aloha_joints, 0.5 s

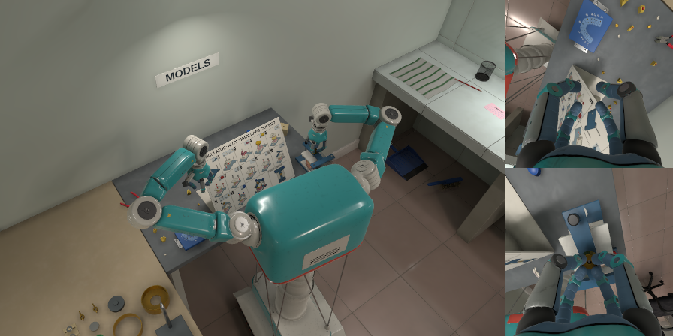R joints 74 73 -51 128 102 -98 -141, 356 -262 126, 0 -1 -100, -84 -55 0, 15, tips 0 -14 123, 15 0 122, 0 15 123, -14 0 122. L joints 119 93 -86 129 -56 93 144, 310 303 230, 0 0 -100, 12 99 0, 34, tips 0 23 123, 24 0 123, 0 -24 123, -23 0 124. Torso joints 374. Base. Camera -627 569 1474, 57 -30 -77, -45 -89 2
[2.078, 1.620, -1.499, 2.259, -0.986, 1.627, 2.505, 0.27, 0.000, 0.023, 0.123, 0.024, 0.000, 0.123, 0.000, -0.024, 0.123, -0.023, 0.000, 0.124, 1.290, 1.279, -0.890, 2.238, 1.775, -1.719, -2.459, 0.12, 0.000, -0.014, 0.123, 0.015, 0.000, 0.122, 0.000, 0.015, 0.123, -0.014, 0.000, 0.122, 0.374, 0.000, 0.000, 0.000]

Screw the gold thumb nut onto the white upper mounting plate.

[2.078, 1.615, -1.500, 2.256, -0.986, 1.627, 2.506, 0.27, 0.000, 0.023, 0.123, 0.023, 0.000, 0.123, 0.000, -0.024, 0.123, -0.023, 0.000, 0.124, 1.316, 1.296, -0.961, 2.243, 1.765, -1.674, -1.556, 0.12, 0.000, -0.014, 0.124, 0.014, 0.000, 0.123, 0.000, 0.014, 0.123, -0.015, 0.000, 0.124, 0.374, 0.000, 0.000, 0.000]
